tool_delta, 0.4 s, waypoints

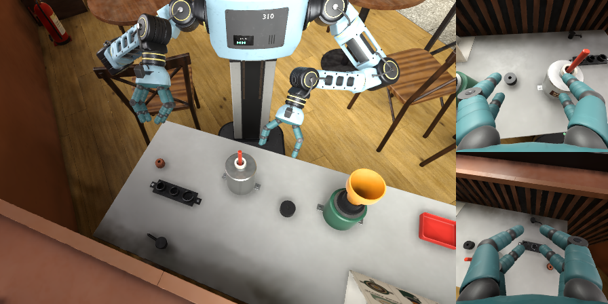R -234 569 454, -11 67 -73, -99 0 15, 23, tips 19 -20 131, 19 20 131, -19 20 131, -19 -20 131. L 122 743 458, -34 65 -68, -89 0 45, 93, tips 19 54 131, 19 -55 131, -19 -55 131, -19 55 131. Base. Camera 960, -5 86 51, 100 5 0

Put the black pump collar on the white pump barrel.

R500500500500500500499t500500500i500500500m500500500r500500500 L488449585500500500475t500488500i500511500m500511500r500489500 B500500500
